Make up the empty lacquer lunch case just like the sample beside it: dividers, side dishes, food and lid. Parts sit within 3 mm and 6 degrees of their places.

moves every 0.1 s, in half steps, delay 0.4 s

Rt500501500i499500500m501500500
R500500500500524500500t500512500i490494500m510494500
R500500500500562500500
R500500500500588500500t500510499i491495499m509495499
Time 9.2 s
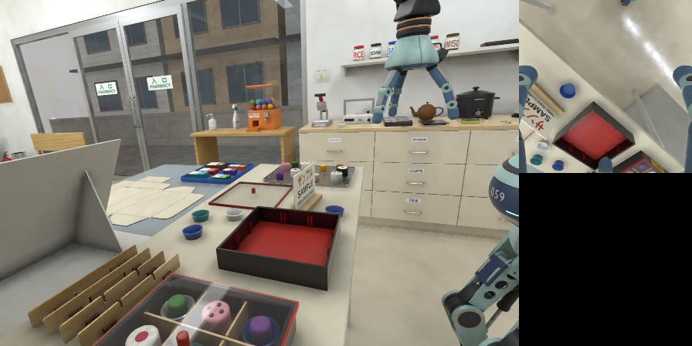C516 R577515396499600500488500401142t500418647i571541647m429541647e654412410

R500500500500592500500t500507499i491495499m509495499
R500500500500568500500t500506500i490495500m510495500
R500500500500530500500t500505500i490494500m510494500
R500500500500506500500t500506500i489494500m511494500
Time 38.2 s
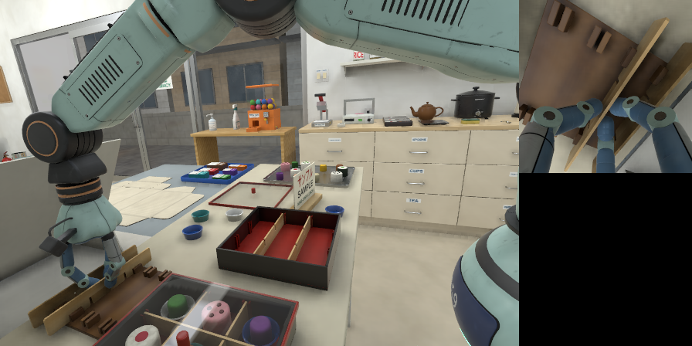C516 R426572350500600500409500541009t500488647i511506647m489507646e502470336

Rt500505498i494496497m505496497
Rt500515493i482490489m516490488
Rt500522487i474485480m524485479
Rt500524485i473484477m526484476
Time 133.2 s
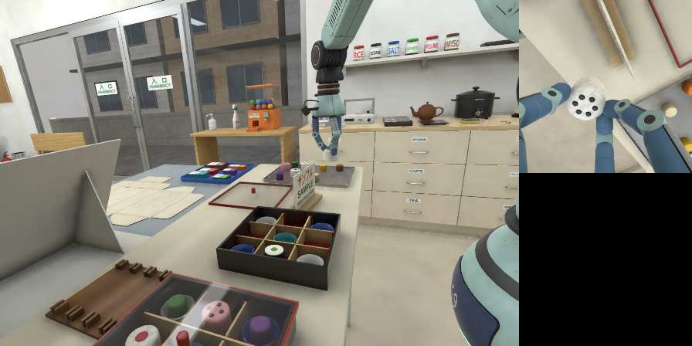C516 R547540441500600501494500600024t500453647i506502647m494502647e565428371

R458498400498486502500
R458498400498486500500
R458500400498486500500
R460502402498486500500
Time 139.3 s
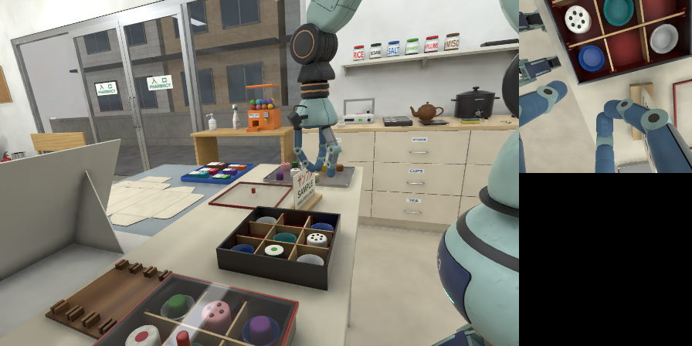C516 R530541399500600500462500592029t500448646i507503646m493503646e571413359

B501466500
B501468500
B501469500
B501473500
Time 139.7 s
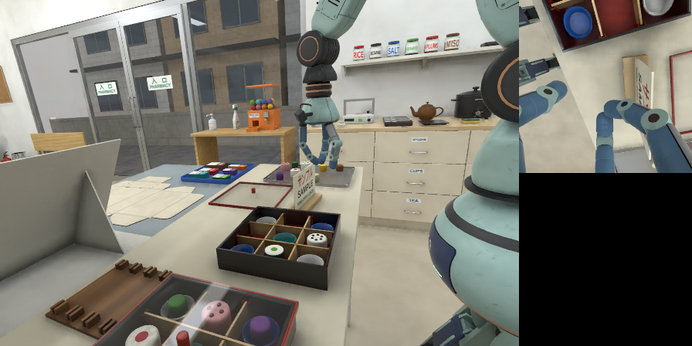C516 R535541414500600500462500592029t500448646i507503646m493503646e577413374

B501476500
B501481500
B501484500
B501489500
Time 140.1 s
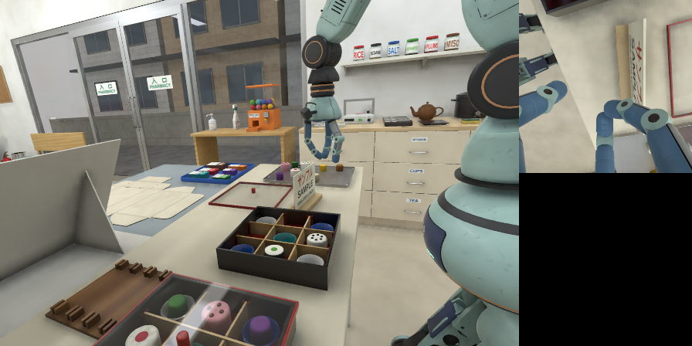C516 R540541428500600500462500592029t500448646i507503646m493503646e582413388

B500493500
hold
hold
hold
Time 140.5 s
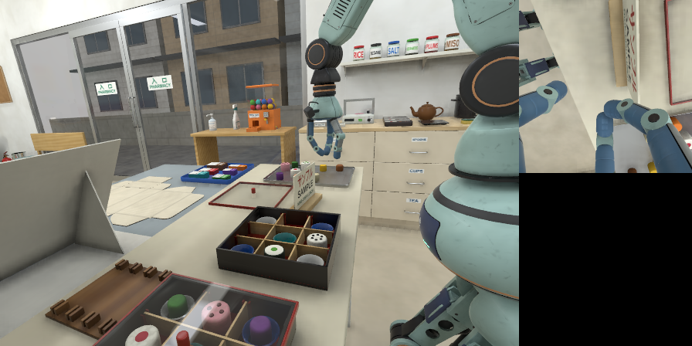C516 R543541436500600500462500592029t500448646i507503646m493503646e585413396

hold
hold
hold
hold
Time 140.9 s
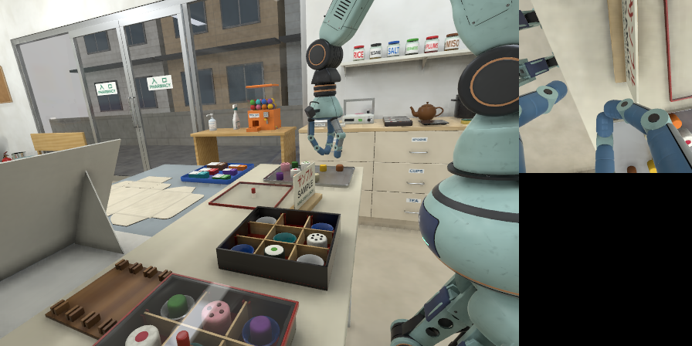C516 R544541438500600500462500592029t500448646i507503646m493503646e586413398

R494502522500490500500
R488506545500478500500
R483508561500470500500
R480508569500466500500
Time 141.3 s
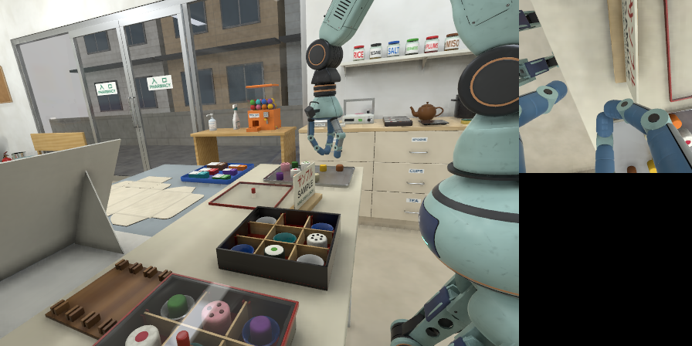C516 R544541438500600500462500592029t500448646i507503646m493503646e586413398

R480508569500464500500
R480508569500464500500
R480508571502464502500
R480508569502466502500
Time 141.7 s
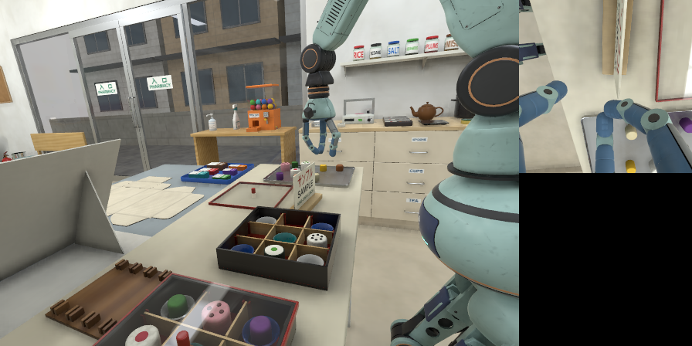C516 R541542448500600500446500584029t500448646i507503646m493503646e582416403

R480508567502466500500
R480508569500464500500
R480508569500464500500
R480508571502466500500
